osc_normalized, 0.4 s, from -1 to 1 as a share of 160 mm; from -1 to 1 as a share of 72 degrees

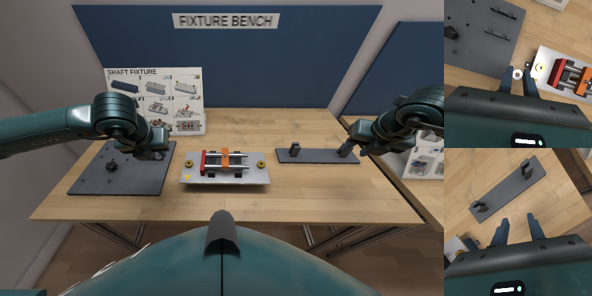R 431 -398 153, 37 -17 -91, -40 -92 1, 38. L 423 192 147, 40 4 -91, 10 -100 0, 21. Base. Head 0 46. Camera 110 0 491, 70 0 -72, 0 -100 0

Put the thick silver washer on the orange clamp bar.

[0.000, 0.000, 0.000, 0.000, 0.000, 0.000, 0.30, 0.054, -0.602, 0.005, -0.002, 0.003, -0.138, 1.00, 0.000, 0.000, 0.000, 0.000, 0.000]
